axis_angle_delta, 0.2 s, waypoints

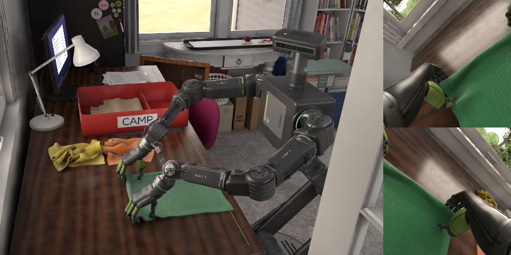R 655 -91 21, 3 0 -100, 100 6 3, 45, tips 15 17 124, 21 77 125, 4 76 125, -13 76 122, -28 79 110. L 656 147 19, 4 -1 -100, -100 6 -4, 47, tips 15 -15 124, 21 -77 125, 4 -77 125, -12 -77 122, -27 -79 110. Base. Camera 842 1271 956, -27 -85 -45, -96 28 5

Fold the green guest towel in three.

right position: -0.1 0.0 1.2; gripper: 4.5; thumb: 0.0 -0.1 0.0; index: 0.0 0.0 0.0; middle: 0.0 0.0 0.0; ring: 0.0 0.0 0.0; little: 0.0 0.0 0.0
left position: 0.0 0.0 1.2; gripper: 4.9; thumb: 0.0 0.2 0.0; index: 0.0 0.0 0.0; middle: 0.0 0.0 0.0; ring: 0.0 -0.1 0.0; little: 0.0 0.0 0.0
base: 0.0 0.0 0.0
